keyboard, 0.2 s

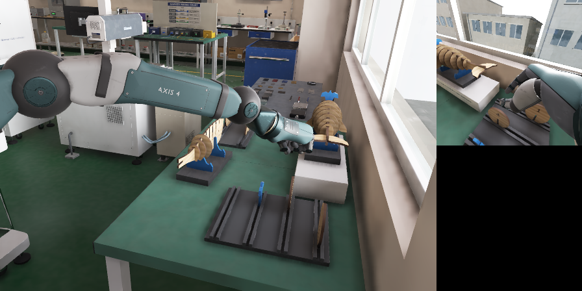R 199 341 773, 16 80 58, 99 -10 -14, 7, tips 15 31 124, 16 63 125, 6 44 74. Base. Camera 541, 1 40 92, 100 -3 0

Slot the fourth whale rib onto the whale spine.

> d4 f18 w2 i5 e4 j2
